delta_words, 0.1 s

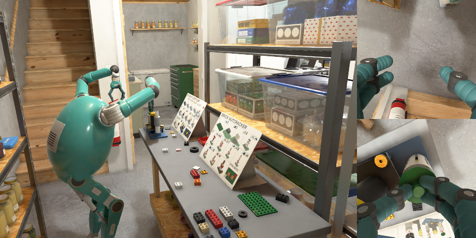R -237 523 2120, -2 100 0, 5 0 100, 8, tips 0 -13 146, 12 12 147, -12 13 146. L -509 439 2188, -1 100 -1, -87 -1 -49, 60, tips 0 39 145, 12 -38 147, -12 -38 147. Base. Camera 683, -1 27 96, 100 3 0

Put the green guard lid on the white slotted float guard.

R down 5 tipaway 0 close 8t500509496i500492497m500495498 L open 1t500500500i500500500m500499500 B500500500
